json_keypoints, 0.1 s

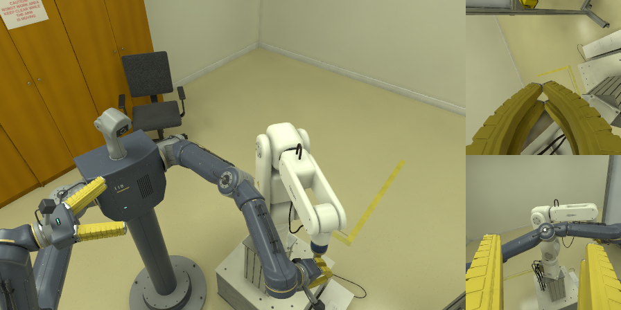R 440 -132 1573, 7 99 -8, 96 -9 -28, 110. L 834 309 1240, 17 77 -62, -17 -59 -79, 0. Camera 998 -196 2173, -57 46 -68, 64 77 -1
{"right": {"points": [431.5, -251.2, 1582.3, 378.2, -125.8, 1591.2, 502.5, -137.9, 1554.9]}, "left": {"points": [812.7, 216.4, 1313.8, 832.0, 302.7, 1232.1, 835.3, 314.5, 1247.8]}}

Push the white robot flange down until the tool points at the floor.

{"right": {"points": [427.8, -249.9, 1583.6, 374.5, -124.6, 1592.2, 499.0, -136.7, 1556.2]}, "left": {"points": [787.9, 234.1, 1303.1, 792.6, 325.7, 1225.0, 797.8, 336.8, 1240.9]}}
